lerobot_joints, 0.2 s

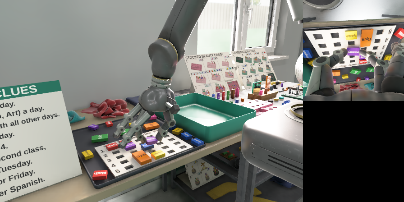R joints -30 17 -2 133 3 22 -67, 440 208 73, 16 12 -98, 14 98 14, 34, tips 0 -30 176, 30 111 167, 0 27 178, -30 110 168. Torso joints 721. Base. Camera -83 562 387, 79 -54 -29, -57 -82 -3
{"j1.pos": -29.6, "j2.pos": 16.9, "j3.pos": -2.4, "j4.pos": 133.4, "j5.pos": 2.9, "j6.pos": 21.7, "j7.pos": -67.1, "grip.pos": 23, "thumb_x.pos": 0.0, "thumb_y.pos": -30.1, "thumb_z.pos": 175.7, "index_x.pos": 30.3, "index_y.pos": 111.4, "index_z.pos": 166.9, "middle_x.pos": 0.0, "middle_y.pos": 27.4, "middle_z.pos": 178.3, "ring_x.pos": -30.3, "ring_y.pos": 110.3, "ring_z.pos": 167.7, "t1.pos": 721.5, "forward.pos": 0.0, "left.pos": 0.0, "turn_left.pos": 0.0}

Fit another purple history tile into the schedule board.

{"j1.pos": -26.0, "j2.pos": 16.6, "j3.pos": 0.9, "j4.pos": 134.4, "j5.pos": 4.5, "j6.pos": 21.2, "j7.pos": -73.3, "grip.pos": 13, "thumb_x.pos": 0.0, "thumb_y.pos": -27.7, "thumb_z.pos": 174.9, "index_x.pos": 30.3, "index_y.pos": 111.0, "index_z.pos": 167.1, "middle_x.pos": 0.0, "middle_y.pos": 23.4, "middle_z.pos": 177.3, "ring_x.pos": -30.3, "ring_y.pos": 110.8, "ring_z.pos": 167.5, "t1.pos": 721.5, "forward.pos": -0.1, "left.pos": 0.0, "turn_left.pos": 0.0}
